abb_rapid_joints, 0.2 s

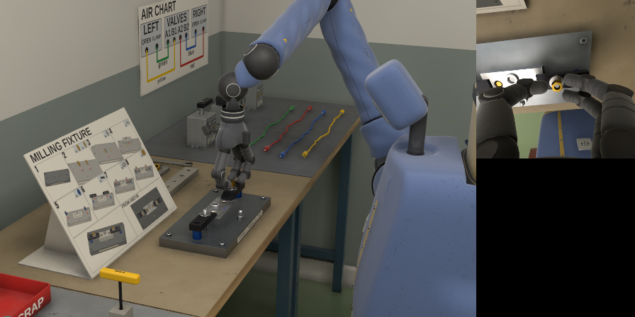R joints 153 22 -116 124 -55 48 -58, 511 -6 76, 0 0 -100, -30 -95 0, 24, tips 0 -24 159, 15 22 160, -15 23 160. Torso joints 306. Base. Camera 133 1724 766, 19 -92 -33, -98 -21 2
MoveAbsJ [153.0,21.6,-115.7,124.3,-55.3,47.6,-58.3], vmax, fine, tool0;
g_MoveTo 24.2;
Set_thumb [0.0,-24.1,158.5];
Set_index [15.2,22.4,160.0];
Set_middle [-15.2,22.8,159.8];
Set_torso [306.3];
Set_base [0.0,0.0,0.0];

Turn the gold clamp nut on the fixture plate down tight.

MoveAbsJ [154.6,21.0,-117.6,124.6,-52.7,48.0,-82.6], vmax, fine, tool0;
g_MoveTo 24.4;
Set_thumb [0.0,-24.5,158.6];
Set_index [15.2,22.9,160.0];
Set_middle [-15.2,23.3,159.7];
